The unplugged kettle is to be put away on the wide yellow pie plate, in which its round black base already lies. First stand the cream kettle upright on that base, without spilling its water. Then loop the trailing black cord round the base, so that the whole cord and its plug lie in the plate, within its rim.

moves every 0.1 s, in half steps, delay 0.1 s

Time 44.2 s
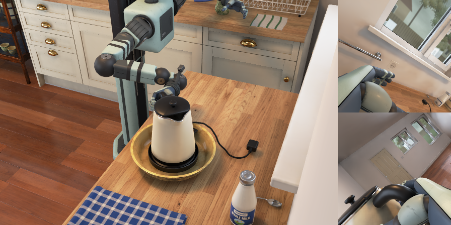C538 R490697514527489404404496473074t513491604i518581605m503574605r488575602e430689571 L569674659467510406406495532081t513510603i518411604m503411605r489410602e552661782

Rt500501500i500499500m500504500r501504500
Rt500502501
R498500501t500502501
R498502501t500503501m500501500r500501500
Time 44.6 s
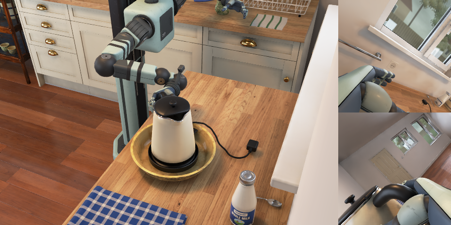C538 R490697514527489404404496473076t513492604i518580605m503580605r489580602e430689571 L569674659467510406406494532081t513510603i518411604m503411605r489410602e552661782

R498502501t500503500
R498500501t500503500i500501500
Rt500503500
hold
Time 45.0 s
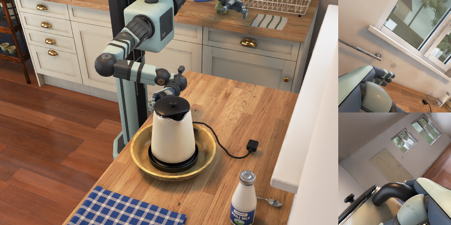C538 R490698513527489404404496473072t513495605i518580605m503581605r489581602e430688570 L569674659467510406405494532081t513510603i518411604m503411605r489410602e552661782

R498496504t500502500
R495482515
R494466525500498500500
R495442531500490500500
R500424532501480502500
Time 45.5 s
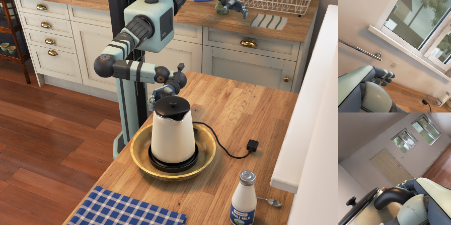C538 R490694516528489405404496473070t513498605i518581605m503581605r489581602e429690571 L569674659467510406406494532081t513510603i518411604m503411605r489410602e552661782

R522418529502470511500
R551428523500464523500
R584464513499468538500
R605504501499474549500
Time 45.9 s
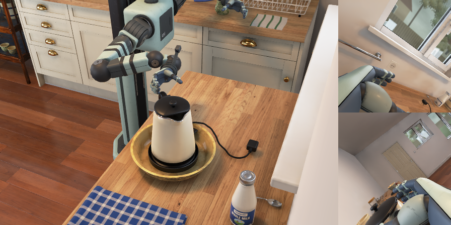C538 R495679521546493412412489455070t513498605i518581605m503581605r489581602e425696573 L569674659467509406405495532081t513510603i518411604m503411605r489410602e552661782

R613526494498478557500
R607530493498480557500
R594530491498480557500
R583530491500478556500
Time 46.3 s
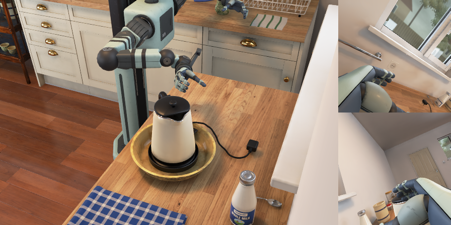C538 R518684521559513421431458441070t513498605i518581605m503581605r489581602e435680570 L569674659467510406405494532081t513510603i518411604m503411605r489410602e552661782

R570532489500478556500
R557532487498478557500e552432509
R549530485498478557500e555420519
R542530485498480557500e554426524
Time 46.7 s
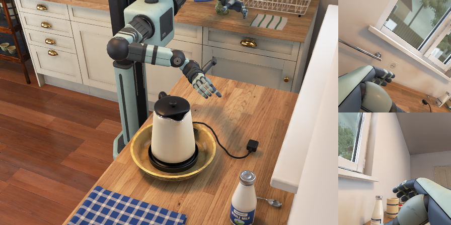C538 R534692518561538430463435433070t513498605i518581605m503581605r489581602e446668570 L569674659467510406405495532081t513510603i518411604m503411605r489410602e552661782

R539532484498480557500
R541532483500480558500
R542532485500480558500
R542534485500480556500
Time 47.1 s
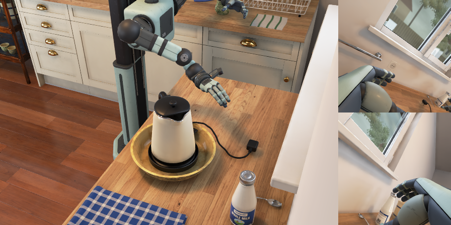C538 R543700514550560438503427432070t513498605i518581605m503581605r489581602e457654575 L569674659467509406405494532081t513510603i518411604m503411605r489410602e552661782

R542534485500480556500
R545536485498478557500
R546534487498478557500
R543536486498480557500
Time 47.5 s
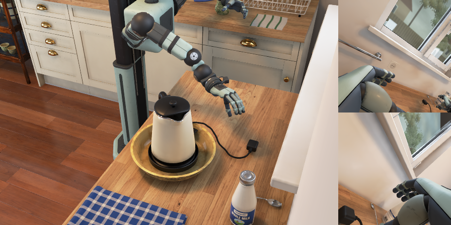C538 R552709511530577443542436435070t513498605i518581605m503581605r489581602e470651580 L569674659467510406405495532081t513510603i518411604m503411605r489410602e552661782

R543536486498480557500
R540536486499482554500
R539532487499482549500
R533528490500484544500
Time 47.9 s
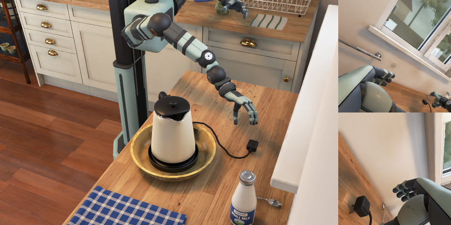C538 R560717507505584445572459444070t513498605i518581605m503581605r489581602e487654584 L569674659467509406405494532081t513510603i518411604m503411605r489410602e551661782

R526522494500488535500
R520518495498490529500
R514514496499492522500
R508508498499494514500
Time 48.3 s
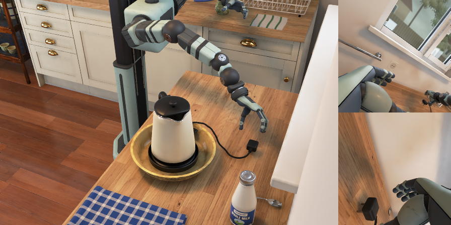C538 R566723505487582445586481452070t513498605i518581605m503581605r489581602e499664587 L569674659467509406405494532081t513510603i518411604m503411605r489410602e551661782

R503502501
hold
R498498501500500500500
hold
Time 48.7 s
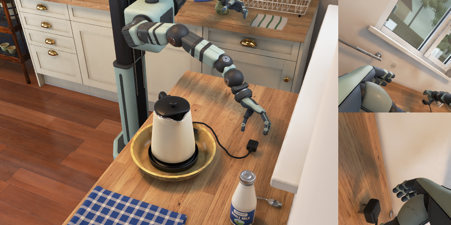C538 R567724505483581444588487455070t513498605i518581605m503581605r489581602e502668588 L569674659467509406405495532081t513510603i518411604m503411605r489410602e551661782

hold
R497498502
hold
Rm500499500
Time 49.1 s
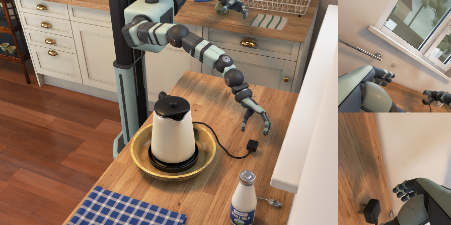C538 R567724505483581444588487455070t513498605i518581605m503581605r489581602e502668588 L569674659467509406405494532081t513510603i518411604m503411605r489410602e551661782

Rt499498500i498502500m500490499r500494500
Rt500495500i497505500m500467485r500472493
Rt500493499i496507499m501461469r501456474
Rt500494499i496505499m502470461r502463459
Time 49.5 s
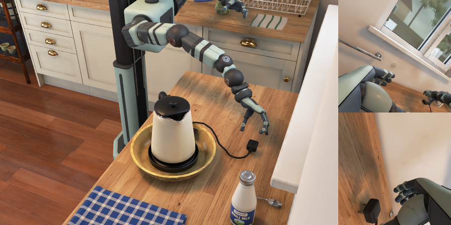C538 R567724505483581444588487455064t513494605i516586605m503557597r489562599e502668588 L569674659467509406406495532081t513510603i518411604m503411605r489410602e551661782

Rt500496499i498502499r502482463
Rr501496479
Rm500499496
Rr500500497
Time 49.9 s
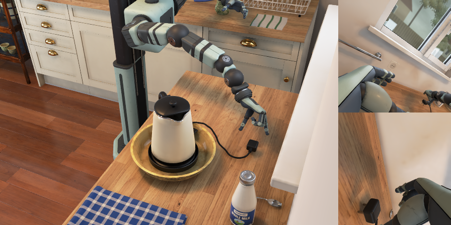C538 R567724505483581444588487455059t513490603i513587605m505536563r492534557e502668588 L569674659467509406406494532081t513510603i518411604m503411605r489410602e551661782

R496506498t500503501i500496501
R494520490502498499500t500505501i500495500
R492534482502496499500i500496500
R490538476502496499500t500504500i500499499
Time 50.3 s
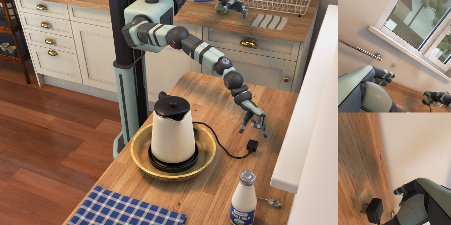C538 R567727503484582445589487455052t513493604i513580607m505536563r492534556e502670588 L569674660467509406406495532081t513510603i518411604m503411605r489410602e551661782

R490536478500496500500t500506500i500502499
R491528484t500506500i500503498
R495514491t500506500
R496506498t500506500
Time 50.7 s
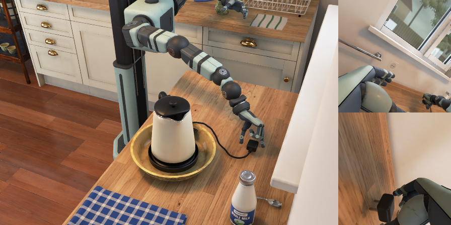C538 R566734499485582445590488457044t513500604i513577607m505536562r492534555e502678585 L569674659467510406405494532081t513510603i518411604m503411605r489410602e551661782

Rt500505500i500508498
Rt500505500
Rt500505500
Rt500505500
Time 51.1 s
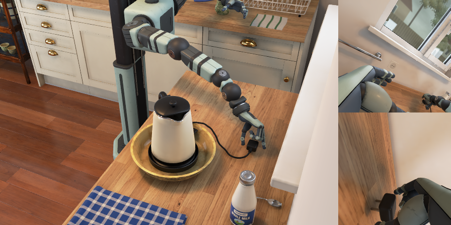C538 R566735498485582444590487457041t513506604i513582606m505536562r492534555e502681585 L569674659467509406405495532081t513510603i518411604m503411605r489410602e551661782

hold
Rt500503500
Rt500503500
hold
Rt500502500
Rt500502500
Rt500502500
hold
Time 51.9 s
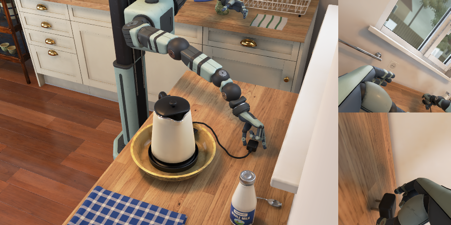C538 R566735498485582444590487457034t513513604i513584606m505536562r492534555e502680585 L569674659467509406405494532081t513510603i518411604m503411605r489410602e551661782

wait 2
Rt500501500
hold
Rt500501500
Rt500501500
Rt500501500
Rt500498500i499500500
Rt500502500i500495501m500500499r500500499
Rt500507499i500490502m500500497r500500497
Rt499500500i500500499m500501500r500499500
Rt500501500i500501498m500500501r500500501
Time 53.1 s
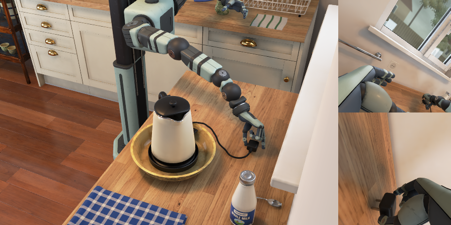C538 R566735498485582444590487457026t513518604i513577607m505536561r492534554e502680585 L569674659467509406405495532081t513510603i518411604m503411605r489410602e551661782

Rt500500501i500502498
Ri500497499
Rt500502500i500494500
Rt500504500i500493501
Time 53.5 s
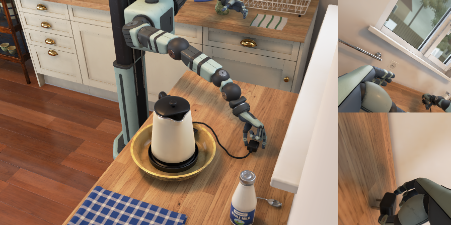C538 R566735498485582444590487457027t513518605i513577605m505536562r492534555e502680585 L569674659467509406405495532081t513510603i518411604m503411605r489410602e551661782

Ri500493501
Rt500503500i500495500
Rt500503500i500496500
Rt500504500i500496500
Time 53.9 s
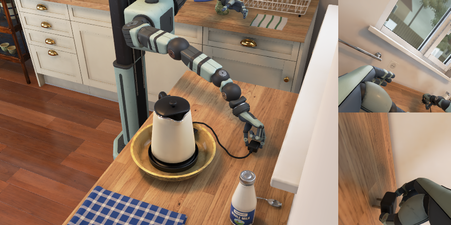C538 R566735498485582444590487457019t513521605i513569606m505536562r492534555e502680585 L569674659467509406405495532081t513510603i518411604m503411605r489410602e551661782

R497496506t500499500i500495500
R497488518500498500500t500503499i500497500
R495480535500496500500t500508498i500493499m500500498r500500499
R492482558500490500500t501514496i501489498m500500497r500500497
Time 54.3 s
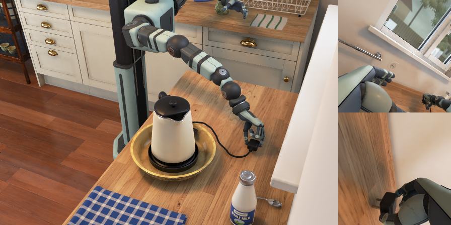C538 R566733500485582444590488458018t513521605i513567606m505536562r492534555e502678585 L569674659467510406406494532081t513510603i518411604m503411605r489410602e551661782

R491490580498482501500e465416504
R489496595498476501500t501514496i501488498m500500497
R485498604498472501500r500500498
R479502605499472503500m501500497r500500498
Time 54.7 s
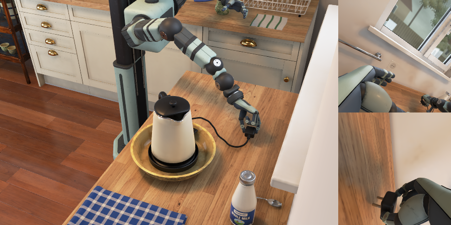C538 R564731517493581442595487471016t513523604i513567605m505536558r492534552e494660586 L569674659467509406406495532081t513510603i518411604m503411605r489410602e551661782

R474502606498470504500r500500498
R468502603497470502500
R462502601498468501500m500500497r500500498
R456504595499468503500e452468501
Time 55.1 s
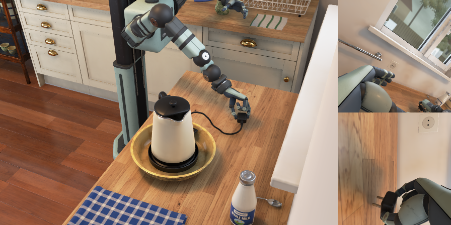C538 R558732541507580440599488496016t513523604i513567605m506536556r492534550e483644589 L569674660467509406406494532081t513510603i518411604m503411605r489410602e552661782

R457504588498470504500e453476500
R461504576497474502500m500501499r500501498
R468504563498480501500
R478508545500488500500
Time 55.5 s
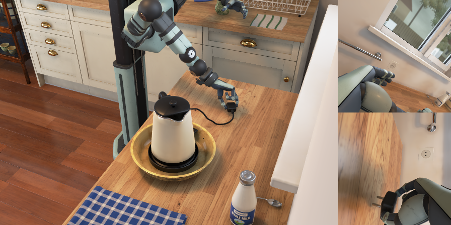C538 R551732556517579440598489514016t513523604i513567605m506537553r492535548e475641589 L569674659467509406406495532081t513510603i518411604m503411605r489410602e551661782

R488514530500494500500
R493512516m500501499r500501499
hold
hold
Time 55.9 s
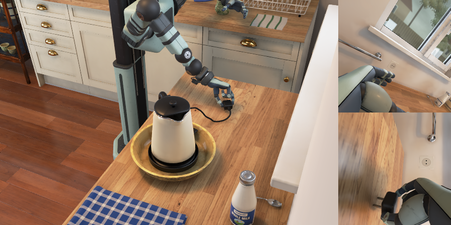C538 R549734561519578441598489518017t511523604i513567605m506538553r492536547e474640589 L569674660467509406406494532081t513510603i518411604m503411605r489410602e552661782

R498500501501500502500
hold
hold
R497502499t503510498i501489499
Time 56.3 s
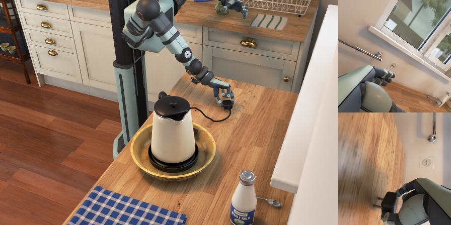C538 R549734561519579441598490518017t511523604i512567605m506538552r492536546e474640589 L569674660467509406406495532081t513510603i518411604m503411605r489410602e552661782

Rt501504499i500495500
Rt500499500i500501500
hold
hold
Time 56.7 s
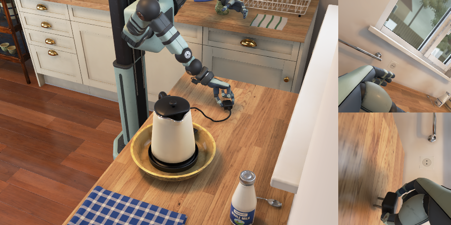C538 R549735561519579441598490518019t511522604i512569605m506538552r492536546e474640589 L569674660467509406405494532081t513510603i518411604m503411605r489410602e552661782

Rt500499500i500501500
Rt500498500i500502500
Rt501492500i500505500m500499502r500499502
Rt501489500i500505500m500499505r500499504
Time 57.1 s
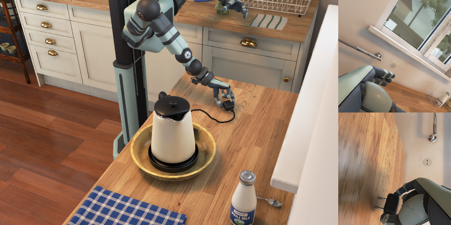C538 R549735561519579441598490518022t511520604i512571605m506538552r492536546e474640589 L569674660467509406405494532081t513510603i518411604m503411605r489410602e552661782

Rt501491500r500500505
Rt501495500i501500500m500500505r500499505
R501498502m500500505r500499504
Ri500497500r500499504
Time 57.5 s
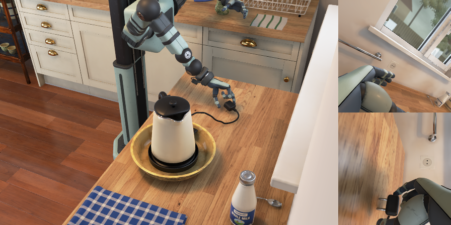C538 R549735561519579441598490518033t512511604i513574605m506537558r492535552e474640589 L569674660467509406405495532081t513510603i518411604m503411605r489410602e552661782

R501496502508500502500m500499503
R502496499521500504500i499497500
R501494497532500507500i500497500
R499496494542498508500i500497500
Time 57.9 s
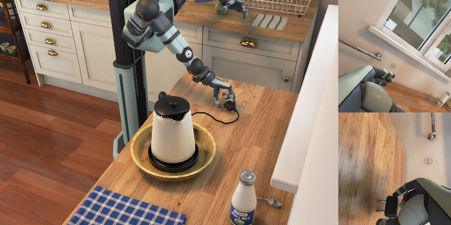C538 R550734561517585449598490517031t512510604i512571605m506536562r492534555e473640589 L569674660467509406405494532081t513510603i518411604m503411605r489410602e552661782

R499496494547498509500
R500496493550500510500
R500496493553500511500
R499498494553498511500
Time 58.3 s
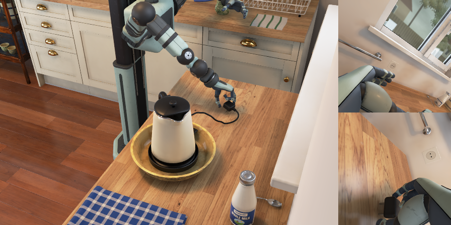C538 R550734561510598481599492514030t512510604i512569605m506536562r492534555e469643585 L569674659467509406405495532081t513510603i518411604m503411605r489410602e552661782

R500498496553498511500
R500500496553498511500
R500500496553498511500
R499500494553498511500
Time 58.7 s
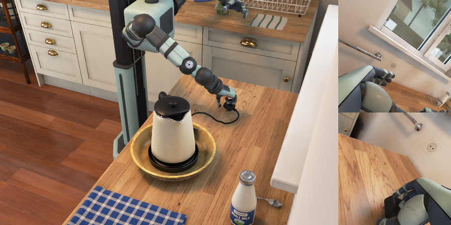C538 R550734561501597524599496512030t512510604i512569605m506536562r492534555e470655577 L569674659467510406405494532081t513510603i518411604m503411605r489410602e552661782

R498500497550500510500
R498502497546500510500
R498500497540498509500
R497500499535498507500
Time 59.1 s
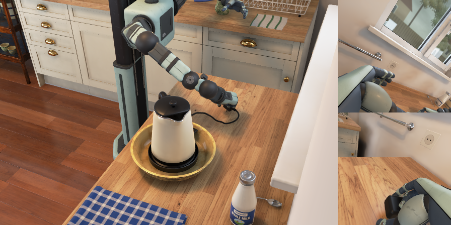C538 R550734560494584554599499512030t512510604i512569605m506536562r492534555e473671571 L569674659467510406405494532081t513510603i518411604m503411605r489410602e551661782

R497500499526500505500
R498500501521500504500
R498500501513500502500
hold
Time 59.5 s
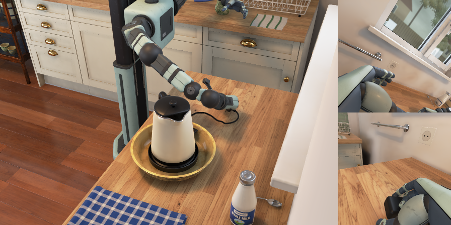C538 R550734560492574566599501512030t512510604i512569605m506536562r492534555e475678570 L569674659467510406405495532081t513510603i518411604m503411605r489410602e551661782

hold
hold
R499498503495494499500t500497500i500502500r500499500
R500498504489486497500
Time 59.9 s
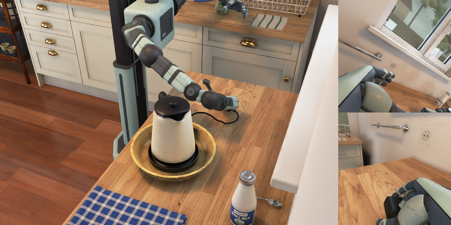C538 R550734560492574567599501512030t512510604i512569605m506536562r492534555e475680570 L569674659467509406406495532081t513510603i518411604m503411605r489410602e551661782

R502496503484478496500t500498500
R504494502478472494500
R504494502474466492500
R504492502474464492500r500501500
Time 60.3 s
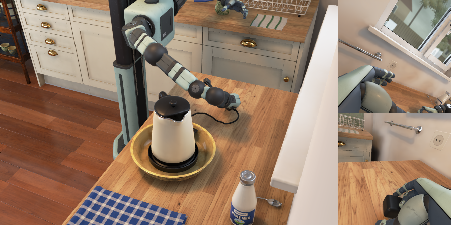C538 R551734560484582555596500529033t512508604i512571605m506536562r492533555e480679572 L569674659467509406405494532081t513510603i518411604m503411605r489410602e551661782

R504494502474466492500
R504494502475468494500
R502496503478472494500
R500496504481476495500
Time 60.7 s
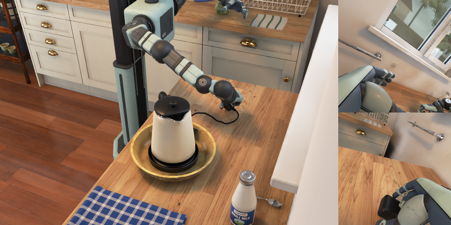C538 R552733559478591534586502551033t512508604i512571605m506536562r492534555e486678575 L569674659467510406405494532081t513510603i518411604m503411605r489410602e551661782

R499496503486484496500
R499498503491488496500
R499498503
R498498501497498499500
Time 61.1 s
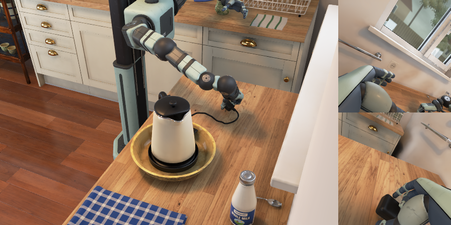C538 R552733559477595523579504561033t512508604i512571605m506536562r492534555e489676577 L569674659467509406405495532081t513510603i518411604m503411605r489410602e551661782

R497498502
hold
hold
hold
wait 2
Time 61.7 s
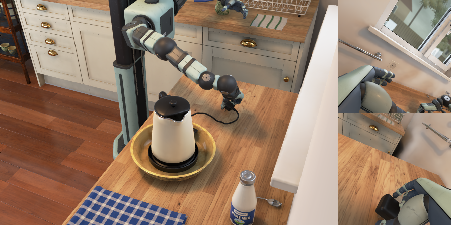C538 R552733559477595523579505561033t512508604i512571605m506536562r492534555e489676577 L569674659467509406405495532081t513510603i518411604m503411605r489410602e551661782

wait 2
Rt500504500i500496500
Rt500505500i500494500
Rt500505500
Rt500504500i500495500
Rt500504500i500495500
Rt500504500i500495500
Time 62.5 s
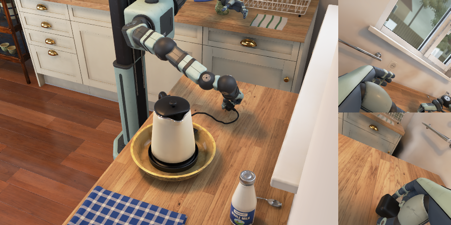C538 R552733559477595523579505561025t512513604i512565605m506536562r492534555e489676577 L569674659467509406405495532081t513510603i518411604m503411605r489410602e551661782

Rt500504500i500496500
Rt500501500i500499500
Rt501505499i501495499m500500499r500500499
Rt501507499i501493499m500500497r500500497
